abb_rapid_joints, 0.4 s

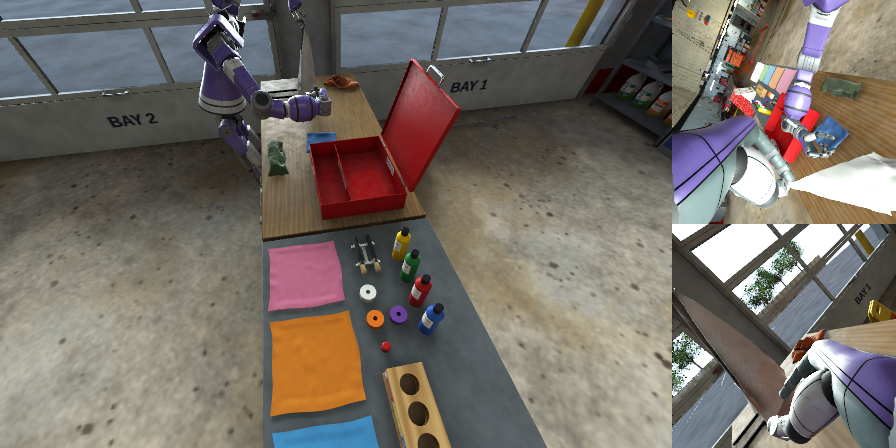R joints 45 50 -39 74 140 -81 -12, 400 -177 1050, -63 76 -19, 77 64 -1, 13, tips 16 27 125, 15 67 125, 6 44 74, -10 40 66. L joints 167 28 -135 109 -14 36 105, 407 -3 1308, 42 -8 -90, 20 98 0, 0, tips 10 -46 121, 20 -51 124, 6 -45 63, -10 -43 56. Torso joints 519. Base. Camera 277 -1669 1734, 10 64 -76, 98 -18 -2
T_ROB_R: MoveAbsJ [45.4,49.6,-38.8,73.7,139.8,-81.0,-12.4], vmax, fine, tool0;
T_ROB_R: g_MoveTo 13.0;
T_ROB_R: Set_thumb [15.5,27.0,124.6];
T_ROB_R: Set_index [15.3,66.6,125.2];
T_ROB_R: Set_middle [6.1,43.5,74.0];
T_ROB_R: Set_ring [-9.9,40.0,65.8];
T_ROB_L: MoveAbsJ [166.6,28.0,-134.5,108.6,-13.8,36.0,105.2], vmax, fine, tool0;
T_ROB_L: g_MoveTo 0.0;
T_ROB_L: Set_thumb [10.1,-45.9,121.2];
T_ROB_L: Set_index [19.6,-51.0,123.8];
T_ROB_L: Set_middle [6.4,-44.8,62.9];
T_ROB_L: Set_ring [-10.0,-42.9,55.9];
Set_torso [519.4];
Set_base [0.0,0.0,0.0];

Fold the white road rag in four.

T_ROB_R: MoveAbsJ [42.3,51.4,-37.5,78.4,140.0,-75.7,-11.8], vmax, fine, tool0;
T_ROB_R: g_MoveTo 13.4;
T_ROB_R: Set_thumb [15.4,27.1,124.6];
T_ROB_R: Set_index [15.1,66.3,125.1];
T_ROB_R: Set_middle [6.3,43.6,73.8];
T_ROB_R: Set_ring [-9.9,40.0,65.9];
T_ROB_L: MoveAbsJ [166.7,28.0,-134.5,108.7,-13.7,35.9,105.2], vmax, fine, tool0;
T_ROB_L: Set_thumb [17.6,-57.4,116.5];
T_ROB_L: Set_index [19.5,-38.2,117.5];
T_ROB_L: Set_middle [6.4,-44.3,63.4];
T_ROB_L: Set_ring [-9.9,-42.1,56.5];
Set_base [0.0,-0.1,0.0];
